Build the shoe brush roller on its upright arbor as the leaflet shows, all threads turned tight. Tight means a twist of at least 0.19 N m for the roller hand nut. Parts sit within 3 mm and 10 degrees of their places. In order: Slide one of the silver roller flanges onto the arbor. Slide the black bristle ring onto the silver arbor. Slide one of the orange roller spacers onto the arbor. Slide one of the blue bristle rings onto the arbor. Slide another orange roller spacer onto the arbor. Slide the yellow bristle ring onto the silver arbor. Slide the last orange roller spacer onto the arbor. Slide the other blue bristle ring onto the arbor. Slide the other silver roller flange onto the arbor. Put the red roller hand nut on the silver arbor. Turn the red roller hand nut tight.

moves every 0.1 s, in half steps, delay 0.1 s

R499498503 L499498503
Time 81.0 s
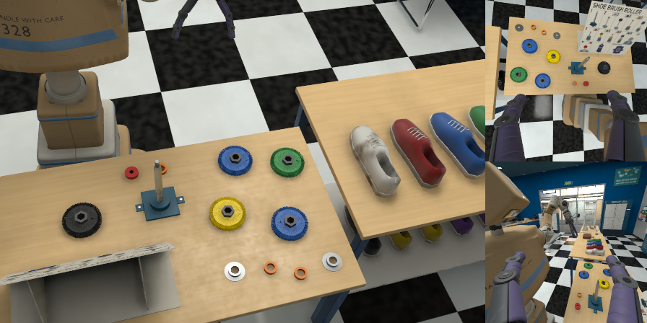C554 R381699462585507552551507414126t500426646i500574647e280698474 L496727511497590457406483471126t500575646i500426647e510686592

B500503498
B498510494
B497519489
B496529484
R507496505 L507500505 B495538479
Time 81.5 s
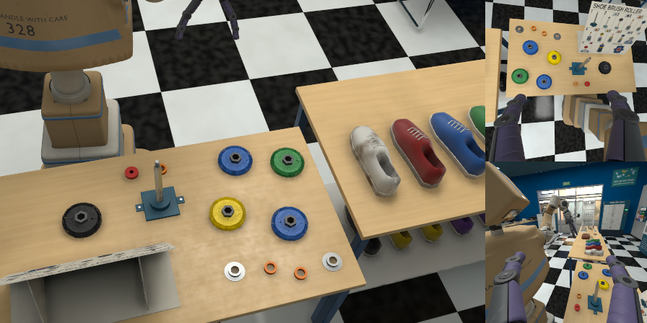C554 R384699464587507550549507413126t500426646i500574647e283698477 L500727510496590457405483473126t500575646i500426647e515686591

B493546475
B493550472
B493554470
B493557468
B492557468
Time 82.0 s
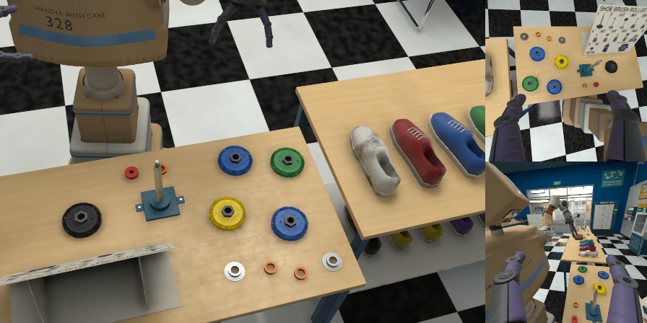C554 R401699471591507541540507409126t500426646i500574647e301698494 L522727506492590457403483483126t500575646i500426647e542686585

B492556469
B493552471
B494547473
B495539478
B495531483
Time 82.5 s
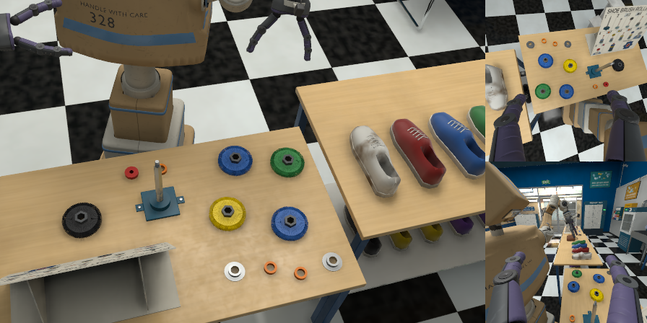C554 R421699477595507531530507405126t500426646i500574647e324698511 L545727499487590459402483494126t500575646i500426647e573686574

B496522488
B498512494
hold
hold
hold
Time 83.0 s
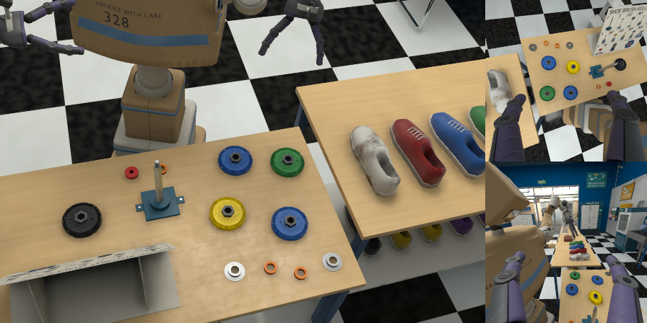C554 R426699479596507528527507404126t500426646i500574647e332699517 L550727497486590459402483497126t500575646i500426647e584686570

hold
hold
R497514499542510517500t500512500i500488500 L502502499503464517500t500488500i500512500e489492513
R492532493585518532500 L503504494507428533500
R487548489603524535500t500510499i500490499 L505506493509414539500t500490499i500511499e493496511
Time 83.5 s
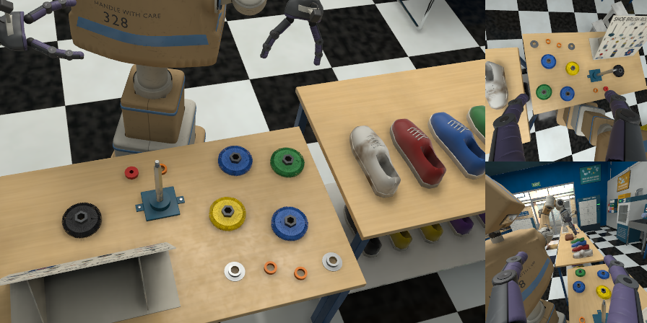C554 R426702478596509525521529407117t500433647i500566647e331698517 L551728496486590458405475479117t500567647i500433647e583686572

R486560487605528534500t500507499i500490499 L505510488508412542500t500493499i500510499e493498511
R487566485604528533500t500506500i500489500 L510516481506412543500t500494500i500511500e504506500
R487570485605530530500t500506500i500488500 L516522472505410545500t500494500i500512500e517516486
R487574482605532527500t500506500i500495500 L521530460503408549500t500494500i500513500
R487574482603534524500t500507500i500495500 L522534455503410549500t500493500i500512500
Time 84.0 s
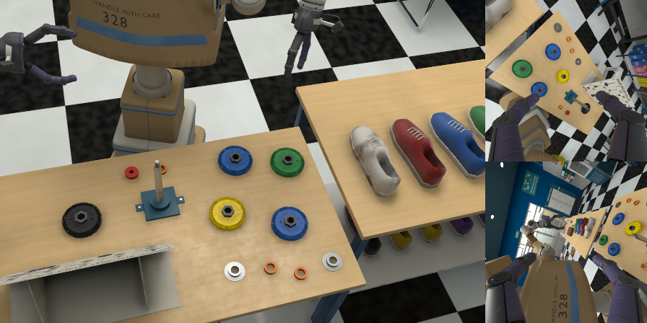C554 R422720473598517513486596476088t500445646i500550647e327702521 L554733489486587454468452419088t500555646i500451646e584687572

R487572482604534521500t500508500i500496500 L524536454503410549500t500492500i500505500
R486574483605536518500t500498500i500496500 L525540451502410552500t500492500i500505500
R486574483604538516500t500501501i500490500e496518500 L524542449503412554500t500492500i500503500
R486572483603540515500t500502500i500499500 L526544448503412554500t500503500i500502500
R487574482605542511500t500505500 L527548447502410556500t500499500i500508499
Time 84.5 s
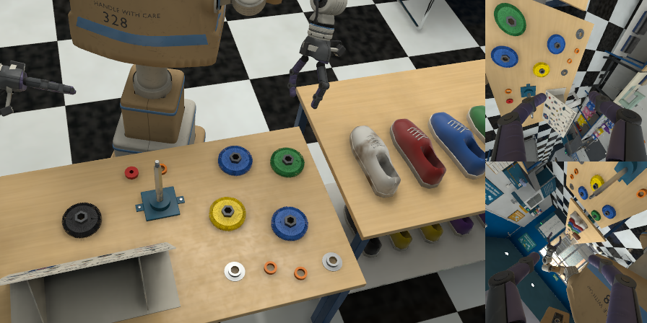C554 R419741467597526501481568571075t500450647i500542647e325709522 L560744475486583446559463428067t500544646i500460646e590695563

R487574482603544507500 L526548446501414557500t500495500i500501500
R486574483604546505500t500502500 L526550446499414558500t500495500i500499500
R486574483603546503500 L526552446498414561500t500499500i500498500
R486574483604548500500e505528493 L526556446497414564500t500498500i500498500
R487572482603550499500 L526558446497414566500
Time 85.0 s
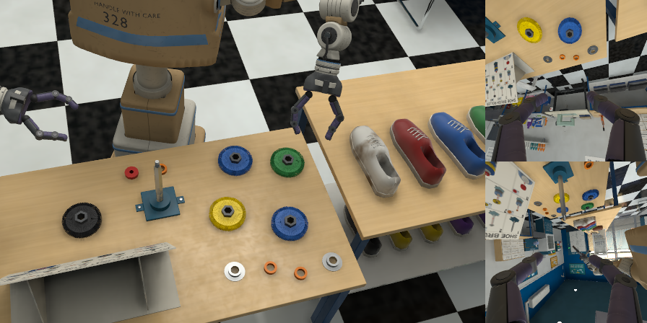C554 R415762462594533490518477596074t500454646i500545647e324718521 L567758459488577437599513497063t500542646i500462646e595703555

R487574482602552497500 L525560447494412570500
R487574482599554496500 L524562449492414571500
R486574483599556492500 L523566452491414572500
R486572483600558489500 L522568458490414575500
R487574482599560487500e512538493 L519568461487414579500
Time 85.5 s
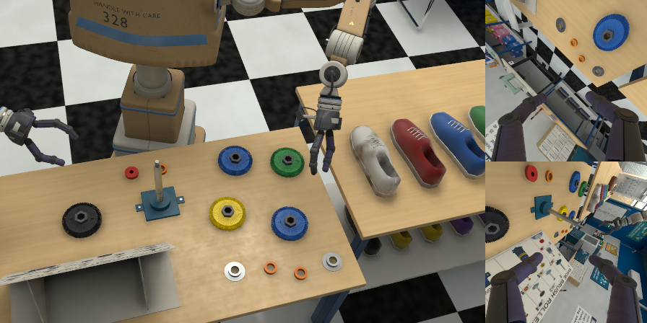C554 R412783456589541480545413520074t500454646i500545647e326728519 L573776444494568427545567559062t500540646i500461646e597711547

R487574482598560485500 L517566465486414580500
R487574482594562483500 L516566472483416579500
R490576483596564482500 L516566475481416580500
R492576482595568480500 L517566477480416581500
R495574480594570478500 L516566479477418585500
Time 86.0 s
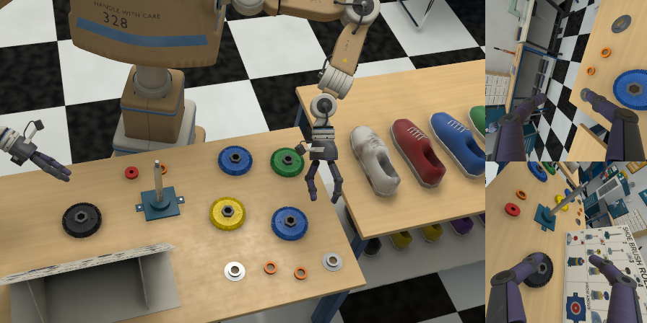C554 R409804450582549472513435425074t500454646i500545647e330740518 L578794435507559420443568545062t500539646i500461646e597720536

R498574480592570475500e533550493 L517566481474418584500
R502570483583566476500e534544492 L516564484473424578500
R505564485552548486500 L513562483479442551500e477572465
R508556486524526498500 L514560485484458525500e474582478
R509544488507514505500 L518560487488466511500e469588486
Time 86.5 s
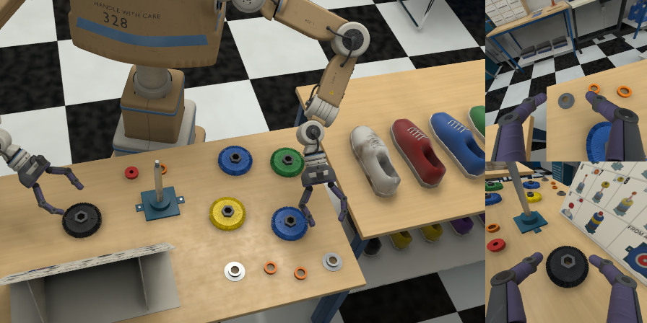C554 R409824445575556465459498409074t500454646i500545647e338753516 L584812429524553419403518483062t500539646i500461646e593735525

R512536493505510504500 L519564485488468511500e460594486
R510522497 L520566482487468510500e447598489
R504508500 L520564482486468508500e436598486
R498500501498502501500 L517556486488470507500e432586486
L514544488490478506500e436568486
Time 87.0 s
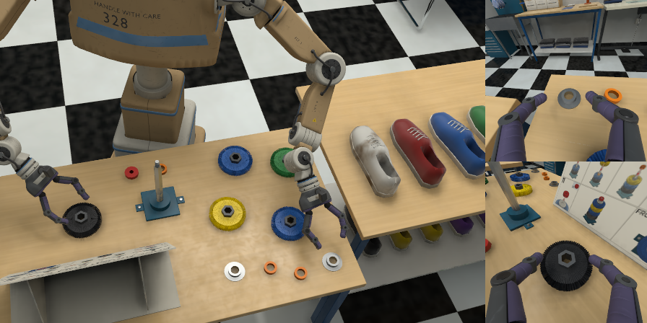C554 R411831443572559463454500411074t500454646i500545647e344757514 L590830424542548423411504454062t500539646i500461646e581760522

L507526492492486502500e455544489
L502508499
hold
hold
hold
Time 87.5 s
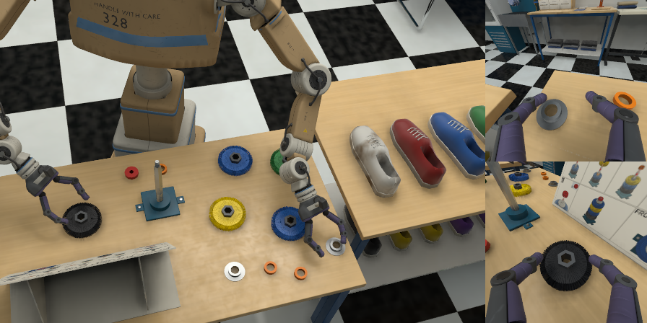C554 R411831442572559462453500412074t500454646i500545647e344758514 L591835422548545425415500447062t500539646i500461646e573769520

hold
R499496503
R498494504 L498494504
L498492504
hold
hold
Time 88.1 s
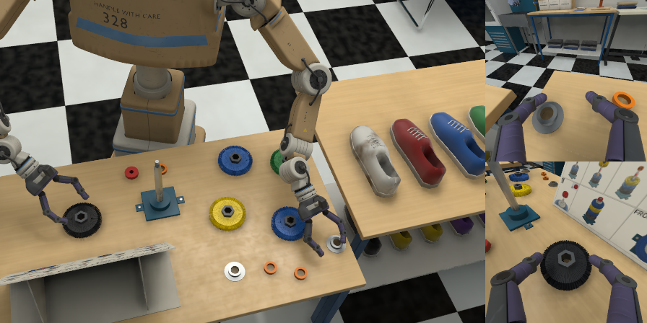C554 R411831443572559462453500412074t500454646i500545647e343757514 L591835422548545425415500447062t500539646i500461646e573769520

L498496504
L491490512496492498500
L482484522493484495500e477524508
L479488528493478495500e460538507
L485494534494472494500e447542500
L498498533499470498500e454534496
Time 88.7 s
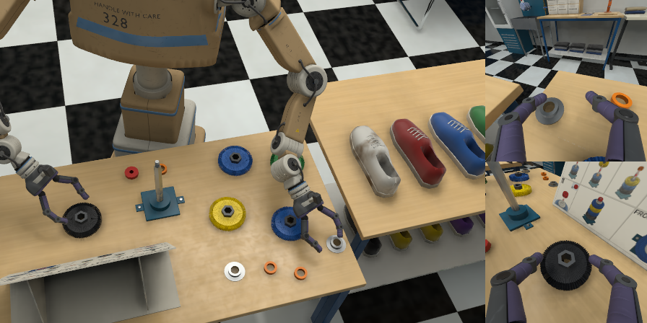C554 R411831443572559462453500412074t500454646i500545647e344757514 L589833426556542428421500439062t500539646i500461646e569773522

L511500531505470504500e466524497
L520504519506476506500e474516492
L520508511505482504500e474512487
L513504506501488502500e482506489
L504498502500496500500
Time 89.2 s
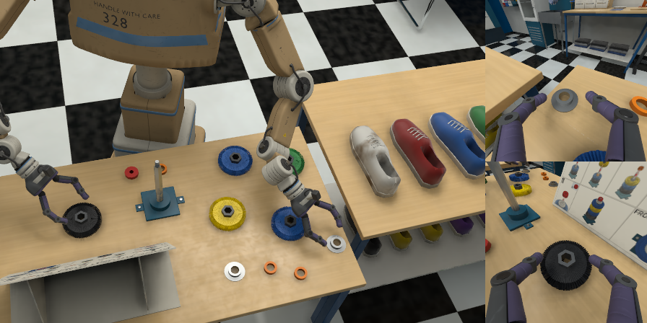C554 R411831443572559462453500412074t500454646i500545647e344757514 L592835432569545444437500422062t500539646i500461646e561779522

hold
hold
L505508497t500495500i500505500
L514518492
L516518491t500495500i500505500e473510485
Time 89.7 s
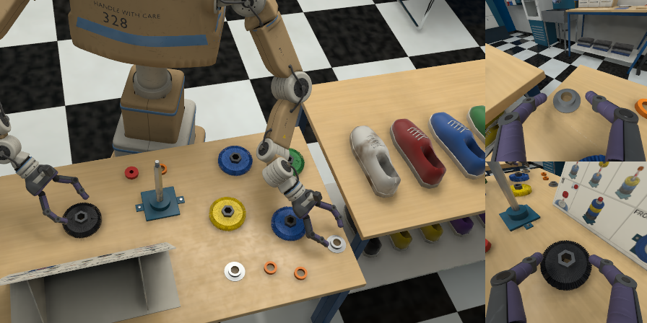C554 R411831443572559462453500412074t500454646i500545647e344757514 L593836432570545445439500421060t500538646i500462646e560779521

L512514493t500495500i500505500e474510487
L507510496t500495500i500505500e480506489
L503506498t500495500i500505500e485504490
L503504501t500495500i500505500e486504492
L499502503t500495500i500505500e487504494
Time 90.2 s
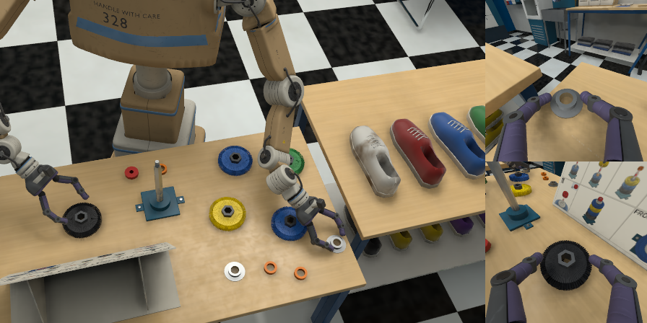C554 R411831443572559462453500412074t500454646i500545647e344757514 L596840430570545445439500421044t500530646i500470646e555781518

L499502503t500495500i500505500
L499502503t500495500i500504500
L498500501t500500499i500504500
Lt500499500i500501500
Lt500495498i500507498
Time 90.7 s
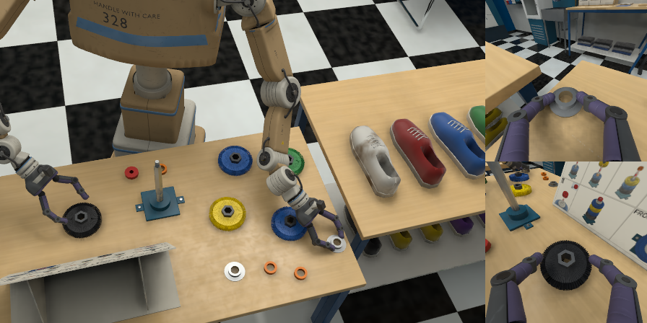C554 R411831443572559462453500412074t500454646i500545647e344757514 L597842430570545445439500421033t500524646i500475647e553781518

Lt500490497i500513496
Lt500494499i500509498
L498494504500502500500t500496499i500506498
L489480504500510500500i500507498
L475466505500520500500t500495499
L451454507500528500500i500508498
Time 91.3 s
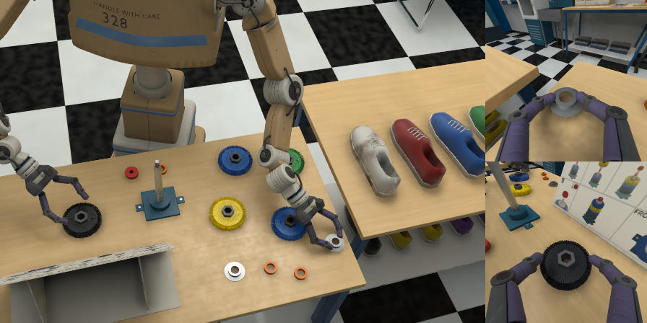C554 R411831443572559462453500412074t500454646i500545647e344757514 L595840430567545442435500424031t500523646i500476646e555781520

L427448510500534500500t500493498i500510497
L414446510500536500500t500492498i500511497
L409450511497536499500t500491497i500513496e541478532
L407452512497536499500t500490497i500515496
L407452512500536500500i500515495
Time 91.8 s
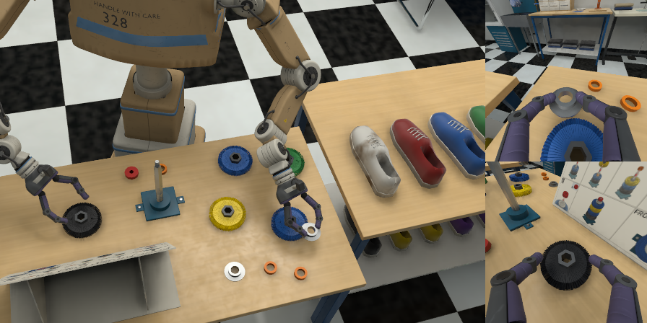C554 R411831443572559462453500412074t500454646i500545647e344757514 L573827432546545424414500448030t500523646i500476646e568778532

L405450511500536500500
L406450513500536500500
L406452513498536501500t500490497e523480503
L407452514498538501500e524476498
L408450516498538501500e521478497
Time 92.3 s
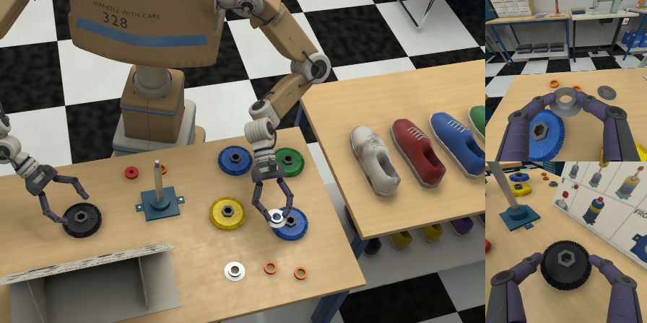C554 R411831443572559462453500412074t500454646i500545647e344757514 L548815435519546413402500479030t500523646i500477646e574773536

L407450519500538500500e518478495
L408450521500538500500e517478490
L409450522498536501500e515480487
L409450527498536501500
L410450528500534500500
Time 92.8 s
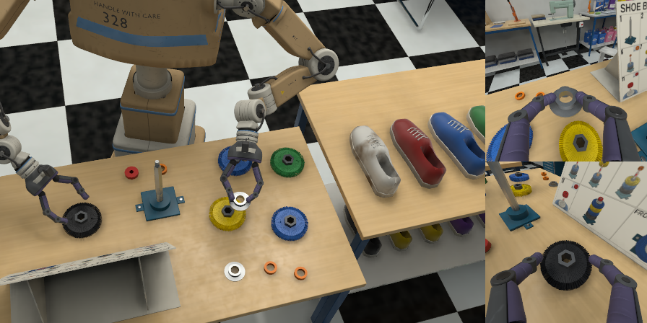C554 R411831443572559462453500412074t500454646i500545647e344757514 L522802441489545412401500512030t500523646i500477646e579768535

L411452533500532500500
L412450535498530501500
L410452540498530501500
L408454541500528500500
L410458540501528502500
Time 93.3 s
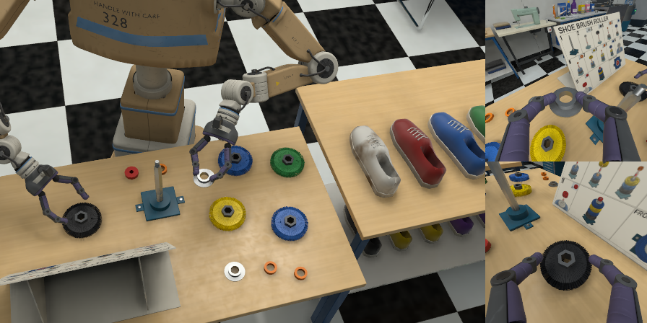C554 R411831443572559462453500412074t500454646i500545647e344757514 L498790450465545418408500539030t500523646i500477646e578767531

L409462538501528502500
L408474532500530500500
L412486523500532500500
L434502510501528502500
L462514499501522502500
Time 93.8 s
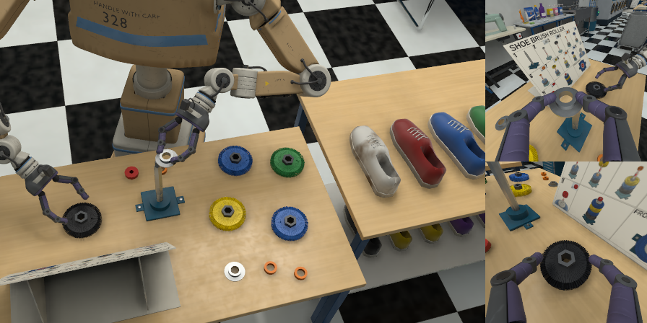C554 R411831443572559462453500412074t500454646i500545647e344757514 L474782458445545430421501562030t500523646i500477646e572768517

L483512498501514502500
hold
hold
hold
hold
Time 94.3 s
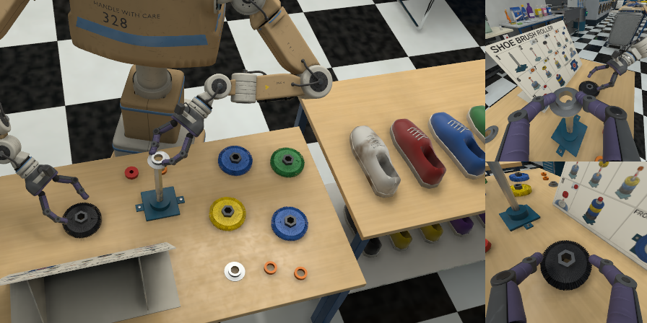C554 R411831443572559462453500412074t500454646i500545647e344757514 L471785458439545435427500568030t500523646i500477646e572765513

hold
hold
L502500503
hold
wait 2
R506510499500492500500t500504500i500495500 L499514503
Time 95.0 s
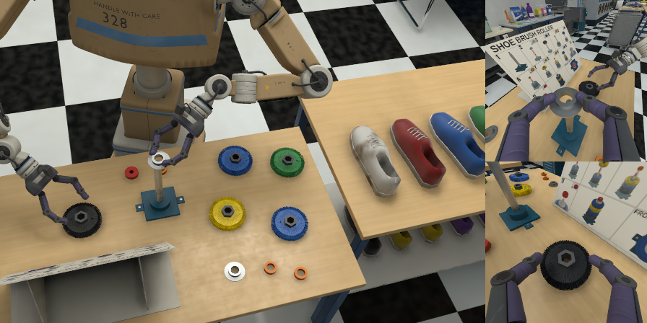C554 R411831443572559462453500412074t500454646i500545647e344757514 L471785458439545435427500568030t500523646i500477646e572765513

R511524496500484500500 L499532503e494516517
R515526494500482500500t500504500i500495500 L499538503
R510520494501484502500t500505500i500495500 L499536503
R508514498t500505500i500495500 L500538504
R506508499t500505500i500495500 L502544503499500498500
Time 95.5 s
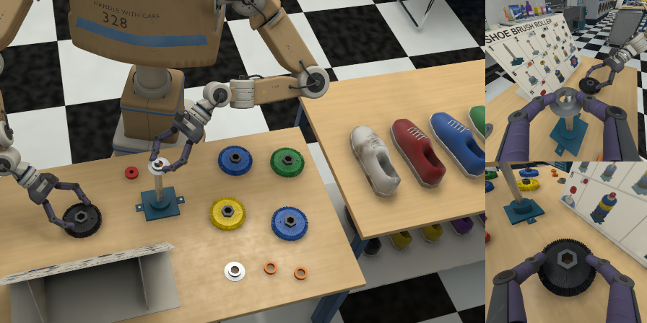C554 R413836441576559471464500407063t500460646i500539647e354759508 L470793458439545435427499568030t500523646i500477646e571769517

R503504501500500500500t500505500i500495500 L503560501t500488496i500512497
Rt500505500i500495500 L504572502
Rt500505500i500495500 L504580502
Rt500505500i500495500 L505586501
Rt500506500i500495500 L505586501
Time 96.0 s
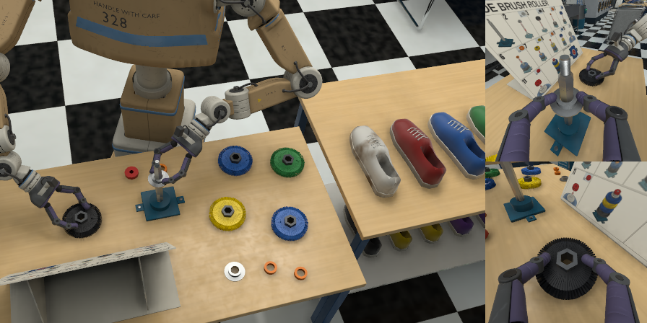C554 R414838441576559472466500406048t500468646i500532647e357759507 L470810458439545435427500568030t500524646i500478646e567775524

Rt500506500i500495500 L505586501e477520508
Rt500506500i500495500 L505574501e478516501
Rt500506500i500495500 L505562501
Rt500506500i500495500 L505544501
Rt500501500i500495500 L505526501
